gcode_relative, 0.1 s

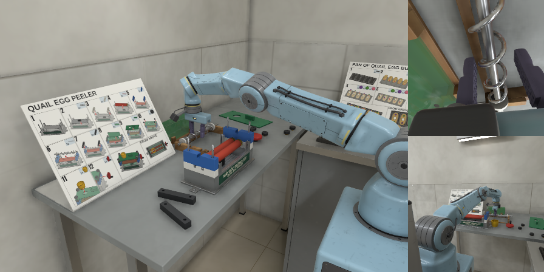R 769 -140 36, 0 0 -100, -100 2 0, 41. Base. Camera 109 755 474, 52 -77 -38, -83 -56 0

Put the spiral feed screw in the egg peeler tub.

G91 G1 X-1.0 Y-0.1 Z-0.5
